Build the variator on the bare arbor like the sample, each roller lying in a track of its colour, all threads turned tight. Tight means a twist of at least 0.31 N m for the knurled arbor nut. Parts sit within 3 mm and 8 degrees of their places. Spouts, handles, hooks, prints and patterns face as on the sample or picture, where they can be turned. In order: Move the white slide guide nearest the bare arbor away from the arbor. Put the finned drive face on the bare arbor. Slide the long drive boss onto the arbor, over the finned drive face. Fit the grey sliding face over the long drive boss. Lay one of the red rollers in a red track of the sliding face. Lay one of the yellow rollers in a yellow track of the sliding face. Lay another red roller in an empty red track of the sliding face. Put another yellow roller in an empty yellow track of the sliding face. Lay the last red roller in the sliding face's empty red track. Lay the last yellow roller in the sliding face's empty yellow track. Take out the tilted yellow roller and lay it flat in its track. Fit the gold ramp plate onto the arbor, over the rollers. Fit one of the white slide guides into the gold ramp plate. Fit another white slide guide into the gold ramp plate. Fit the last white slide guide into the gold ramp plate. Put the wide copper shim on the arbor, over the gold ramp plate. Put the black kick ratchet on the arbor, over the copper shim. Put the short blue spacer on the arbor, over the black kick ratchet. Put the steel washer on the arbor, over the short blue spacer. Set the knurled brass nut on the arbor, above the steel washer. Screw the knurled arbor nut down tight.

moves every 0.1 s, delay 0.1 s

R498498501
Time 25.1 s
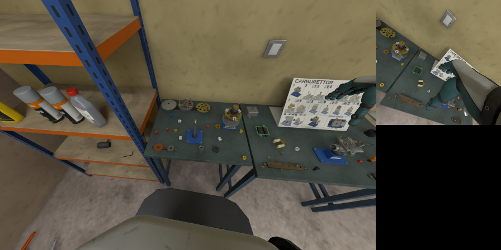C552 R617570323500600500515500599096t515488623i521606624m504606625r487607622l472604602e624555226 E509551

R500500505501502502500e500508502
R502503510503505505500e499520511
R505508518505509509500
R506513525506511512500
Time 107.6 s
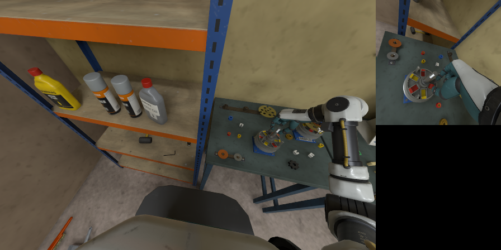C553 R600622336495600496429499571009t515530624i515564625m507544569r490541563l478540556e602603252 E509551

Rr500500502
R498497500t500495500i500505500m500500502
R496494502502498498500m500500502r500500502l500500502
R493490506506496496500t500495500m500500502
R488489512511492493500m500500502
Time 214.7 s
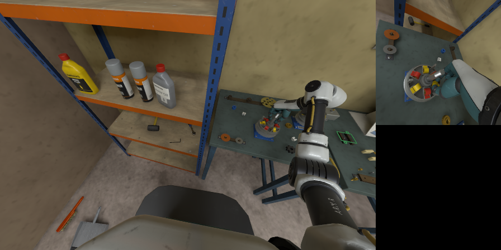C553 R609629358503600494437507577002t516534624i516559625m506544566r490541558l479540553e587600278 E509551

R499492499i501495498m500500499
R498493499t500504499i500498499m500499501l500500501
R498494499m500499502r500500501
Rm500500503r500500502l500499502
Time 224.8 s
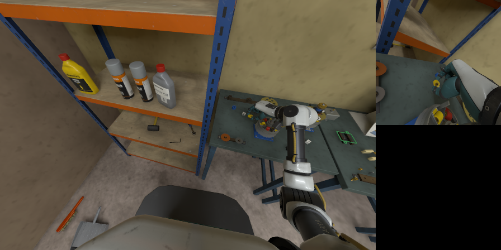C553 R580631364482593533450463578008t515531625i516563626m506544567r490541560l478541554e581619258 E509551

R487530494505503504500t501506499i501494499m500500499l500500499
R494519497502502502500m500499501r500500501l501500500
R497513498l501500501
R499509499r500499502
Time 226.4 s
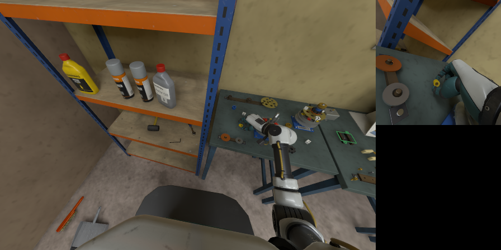C553 R574647362477588541458453578010t515530625i516566626m507544567r491541560l478541554e575625249 E509551

Rt500490500i500503499m500499504r499500503l500500502
R499498499t500492500m500500505
Rt500493500r500500502l500500502
R499498499t500496500r500499503l501499504
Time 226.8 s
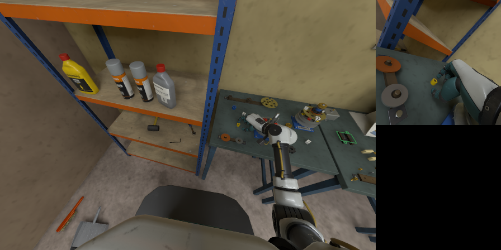C553 R574646362477588541458453578019t515523624i516572625m507543572r490541563l478540556e575625249 E509551

R499492499t500507500i500494499r500499502l501499503
R499484499t501517497i501484496m500500497r500500499l501499500
R499475499501499499500t502527493i503476493r500500497l500500497
R498471500501498497500t502523493i503479493m500500497
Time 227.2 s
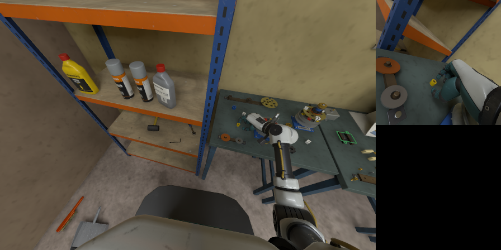C553 R574644362477588541458453578011t515528623i516565624m507543573r490540565l479539559e576625249 E509551

R497474501502495489500t499487504i498512504m500500502r500500502l500500502
R495480502502491481500t499482505r500500502l500499503
R493488502503488475500i498515504r500500502
R493494502503487472500m500500502r500500501l500500501
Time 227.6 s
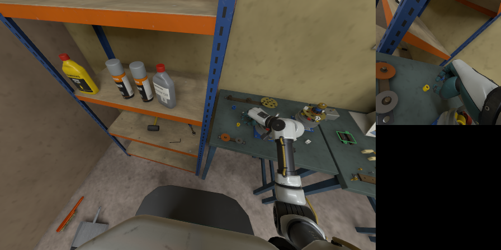C553 R574635362486590541447458574007t515531624i516563625m507543573r490540565l479539559e576624252 E509551

R492499502503487471500r500500501
R491503503502487471500
R491509505502487472500
R491514505501488475500
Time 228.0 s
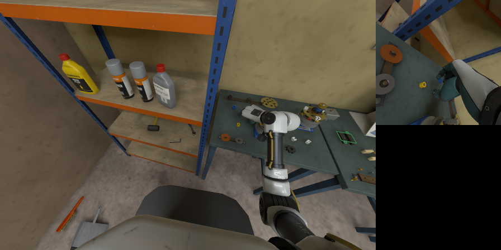C553 R572635363512589545424479562017t515524625i515569625m507543574r490540566l479539559e566625259 E509551

R493517503500492482500
R496516502500496490500
R499510500
R499504499
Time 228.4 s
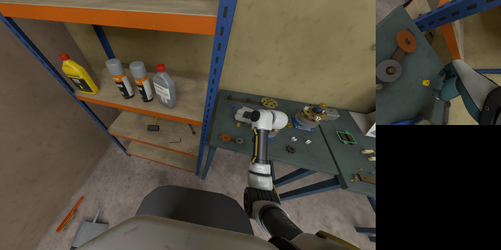C553 R571641365528583548415499552017t515524625i515569625m507543574r490540566l479539560e556627262 E509551

hold
hold
hold
R499505500500499499500
R499511500
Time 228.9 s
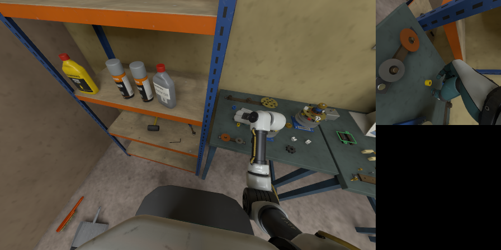C553 R571642365529583548415500552017t515524625i515569625m507543574r490540566l479539560e556627262 E509551

R499516499
R499514499
R499508499
hold
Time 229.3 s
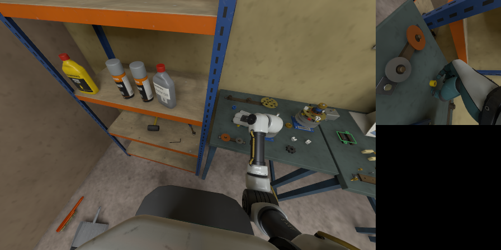C553 R571647365529583548414501551017t515524625i515569625m507543574r490540566l479539560e555628261 E509551

hold
Rt500506500i500495500
hold
Rt500506500i500495500
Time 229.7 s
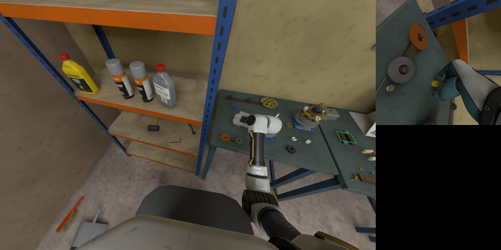C553 R571649365529583548414501551013t515526625i515567626m507543574r490540566l479539560e555628260 E509551

Rt499505500i500494500
Rt499504500i500494500
Rt500505500i501494500
Rt501503499i501497499
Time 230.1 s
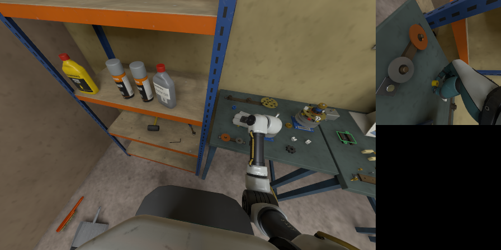C553 R571648365529583548414500551006t515531625i515561626m507543574r490540566l479539560e555628260 E509551

Rt501508497i501493497m500500498r500500499l500500499
Rt501512496i501489496m500500497r500500497l501500497
Ri502489496m500500497
Rm500500497r500500497l501501497
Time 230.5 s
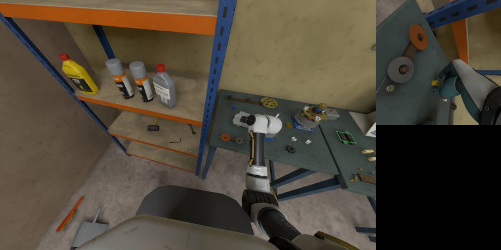C553 R571648365529583548414500551004t515533624i515560625m507543572r490540564l479539558e555628260 E509551

R500492498500501501500m500500497r500500497l501500497
R501486497500503502500m500500497l500500498
R504479491500508505500m500500497r500500497l500500498
R507477484500514509500
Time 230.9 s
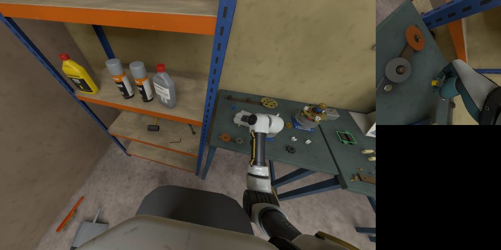C553 R571646365529583547415499553004t515532624i516560625m507543569r490540561l479539555e556628260 E509551

R511476477500521514500m500500497r500501497l500501498
R514477473500526516500
R515479472500528517500t502512497m500500497l500501498
R515482473501528517500r499501498
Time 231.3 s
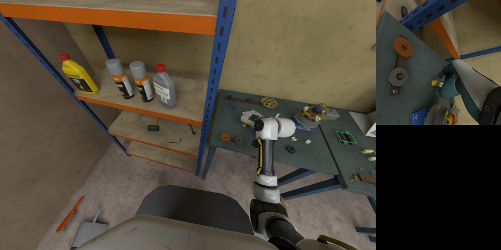C553 R576637356526588540435485574004t515532624i516560625m507543566r490541558l479540553e560629253 E509551

R515485475501528517500
R515488476501528517500m500501498r500501499l500501499
R516490477501529517500
R516493478501529517500m500501499r500502499
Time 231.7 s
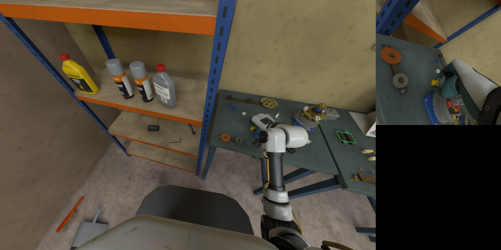C553 R582633347518593533470473592004t516533624i516561625m507544563r490542556l478541551e566630242 E509551

R516495479502528517500
R516497480502528518500
R516498481503528518500
R516500482503528519500
